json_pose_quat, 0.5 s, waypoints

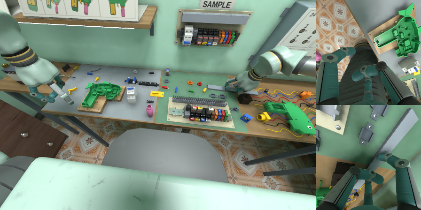R 555 -354 22, 27 -2 -96, 96 -6 28, 47, tips 0 26 109, 31 17 148, -29 16 148. L 324 401 147, 0 0 -100, 100 0 0, 60, tips 0 -28 106, 38 -22 147, -37 -22 146. Base. Head 7 55. Camera 95 10 475, 57 7 -82, 12 -99 0
{"right": {"position": [0.555, -0.354, 0.022], "rotation": [0.101, 0.722, 0.678, 0.095], "gripper": 0.047, "thumb": [0.000, 0.026, 0.109], "index": [0.031, 0.017, 0.148], "middle": [-0.029, 0.016, 0.148]}, "left": {"position": [0.324, 0.401, 0.147], "rotation": [0.000, -0.706, -0.708, 0.001], "gripper": 0.060, "thumb": [0.000, -0.028, 0.106], "index": [0.038, -0.022, 0.147], "middle": [-0.037, -0.022, 0.146]}, "base": [0.000, 0.000, 0.000], "head": [0.122, 0.953]}

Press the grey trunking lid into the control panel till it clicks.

{"right": {"position": [0.549, -0.354, 0.036], "rotation": [0.096, 0.723, 0.678, 0.089], "gripper": 0.046, "index": [0.030, 0.016, 0.147], "middle": [-0.029, 0.015, 0.146]}, "left": {"position": [0.324, 0.400, 0.147], "rotation": [0.001, -0.706, -0.708, 0.001]}}
